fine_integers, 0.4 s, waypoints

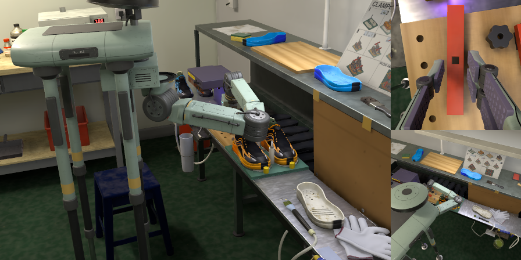R 539 326 61, -2 42 -91, 100 3 0, 32. Base. Camera 209 -1671 859, 8 92 -38, 99 -10 -5
53878,32611,6115,-19448,-20134,-4259,3165,0,0,0

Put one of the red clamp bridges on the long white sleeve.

53787,33394,4138,-19451,-20136,-4260,3166,0,-1,0
